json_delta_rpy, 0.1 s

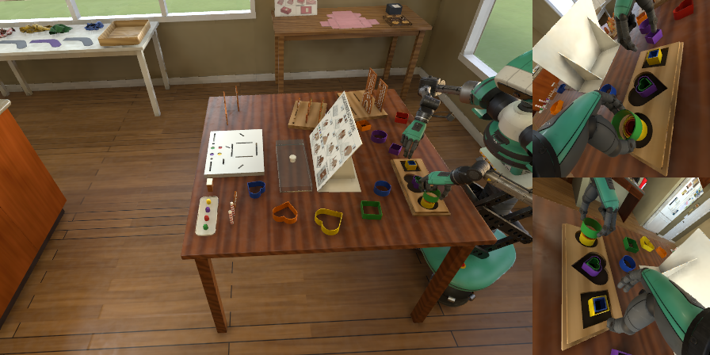R 450 -67 98, 1 2 -100, 67 74 2, 61, tips 15 9 125, 24 85 126, 6 85 126, -10 41 66, -22 39 60. L 450 176 80, 0 -1 -100, -66 75 0, 55, tips 17 -11 125, 24 -81 126, 6 -81 125, -10 -43 56, -22 -41 51. Base. Camera 1130 1071 1033, -1 -73 -68, -100 4 -3

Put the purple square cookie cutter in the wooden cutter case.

{"right": {"position": {"x": 1.7, "y": -24.6, "z": -2.7}, "rotation": {"roll": 0.0, "pitch": 0.1, "yaw": 1.1}}, "left": {"grip": 0.42}}
